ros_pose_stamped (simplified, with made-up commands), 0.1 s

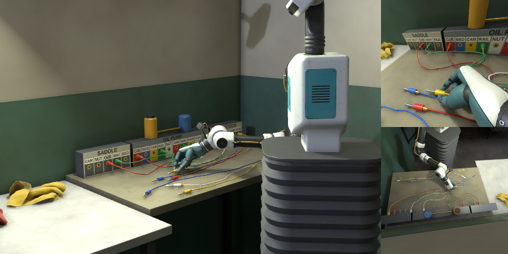R 489 -354 844, 43 55 -72, 77 -64 -3, 2, tips 15 35 125, 16 58 126, 7 44 66, -10 41 58, -21 40 53. Base. Camera 237 1723 1442, 9 -98 -20, -100 -9 -1
pose: {position: {x: 0.4887, y: -0.3540, z: 0.8439}, orientation: {x: -0.842, y: -0.387, z: -0.335, w: 0.172}}
gripper: {position: 0.0015}
thumb: {thumb_x: 0.0154, thumb_y: 0.0345, thumb_z: 0.1247}
index: {index_x: 0.0157, index_y: 0.0579, index_z: 0.1258}
middle: {middle_x: 0.0067, middle_y: 0.0442, middle_z: 0.0658}
ring: {ring_x: -0.0095, ring_y: 0.0406, ring_z: 0.0578}
little: {little_x: -0.0210, little_y: 0.0398, little_z: 0.0525}
base: {forward: 0.0000, left: 0.0000, turn_left: 0.000}

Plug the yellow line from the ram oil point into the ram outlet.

pose: {position: {x: 0.4807, y: -0.3659, z: 0.8640}, orientation: {x: -0.862, y: -0.337, z: -0.344, w: 0.157}}
gripper: {position: 0.0000}
thumb: {thumb_x: 0.0154, thumb_y: 0.0415, thumb_z: 0.1227}
index: {index_x: 0.0167, index_y: 0.0509, index_z: 0.1238}
middle: {middle_x: 0.0066, middle_y: 0.0441, middle_z: 0.0643}
ring: {ring_x: -0.0096, ring_y: 0.0407, ring_z: 0.0574}
little: {little_x: -0.0205, little_y: 0.0401, little_z: 0.0520}
base: {forward: 0.0000, left: -0.0002, turn_left: 0.000}
